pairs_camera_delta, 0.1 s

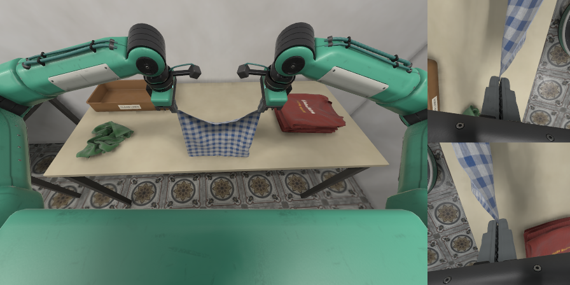R 164 -117 487, 1 33 94, 0 -94 33, 1. L -137 -116 489, 0 34 94, 0 94 -34, 1. Base. Head 0 55. Camera 1486, 0 -57 -82

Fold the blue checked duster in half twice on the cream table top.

R: position x=+1 y=+5 z=-4 rotation rx=-0.1 ry=+0.4 rz=+0.6 grip=-1 | L: position x=-1 y=+2 z=-2 rotation rx=-0.1 ry=+0.1 rz=+0.2 grip=-1 | base forward=+0 left=+0 turn_left=+0.0
